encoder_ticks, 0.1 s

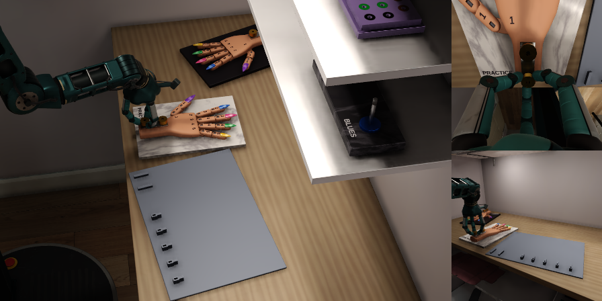R joints -21 5 82 29 -58 132, 414 180 65, -1 1 -100, -50 -87 0, 19, tips 0 -16 152, 17 10 152, -15 9 152. Torso joints 828. Base. Camera 401 -1238 1389, 12 69 -72, 99 -16 0
1807,2103,2980,2380,1394,3549,19,0,-16,152,17,10,152,-15,9,152,828,0,0,2048

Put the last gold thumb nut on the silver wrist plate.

1809,2102,2985,2380,1390,3549,5,0,-10,150,9,8,149,-6,8,149,828,0,0,2048
